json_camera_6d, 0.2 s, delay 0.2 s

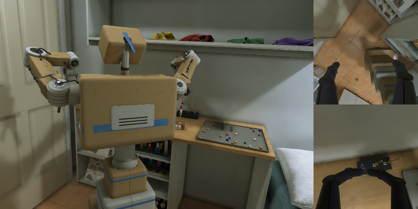R 213 -73 1707, 20 75 63, 86 18 -48, 9, tips 0 -14 130, 0 11 130. L -514 32 1302, -5 97 25, 91 -5 41, 126, tips 0 75 146, 0 -74 147. Base. Camera 521, 5 -97 -25
{"right": {"position": [0.213, -0.073, 1.707], "rotation": [0.475, -0.633, 0.611, 0.858, 0.179, -0.482], "gripper": 0.009, "thumb": [0.000, -0.014, 0.130], "index": [0.000, 0.011, 0.130]}, "left": {"position": [-0.514, 0.032, 1.302], "rotation": [-0.408, -0.249, 0.879, 0.912, -0.054, 0.408], "gripper": 0.126, "thumb": [0.000, 0.075, 0.146], "index": [0.000, -0.074, 0.147]}, "base": [0.000, 0.000, 0.000]}

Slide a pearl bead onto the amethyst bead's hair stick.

{"right": {"position": [0.213, -0.074, 1.720], "rotation": [0.475, -0.633, 0.611, 0.858, 0.179, -0.482], "gripper": 0.000, "thumb": [0.000, -0.009, 0.127], "index": [0.000, 0.003, 0.126]}, "left": {"position": [-0.514, 0.032, 1.302], "rotation": [-0.407, -0.250, 0.878, 0.912, -0.054, 0.408], "gripper": 0.126, "thumb": [0.000, 0.075, 0.146], "index": [0.000, -0.074, 0.147]}, "base": [0.000, 0.000, 0.000]}
